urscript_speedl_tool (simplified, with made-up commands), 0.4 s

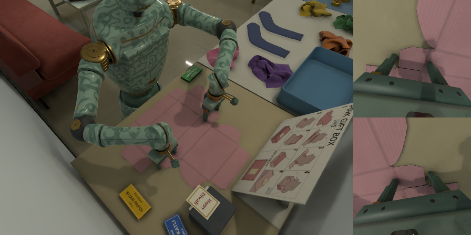R -68 782 334, 4 100 4, -68 5 -73, 80. L 135 782 557, -3 100 -4, -67 -6 -74, 81. Base. Camera 1597, -3 82 57, 100 3 0

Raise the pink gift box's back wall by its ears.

right: speedl(in_tool([0.002, -0.016, 0.000, 0.00, 0.00, 0.00]), a=5)
right: rq_move(72)
left: speedl(in_tool([0.001, 0.018, -0.001, 0.00, 0.00, 0.00]), a=5)
left: rq_move(70)
set_base([0.000, 0.000, 0.000])
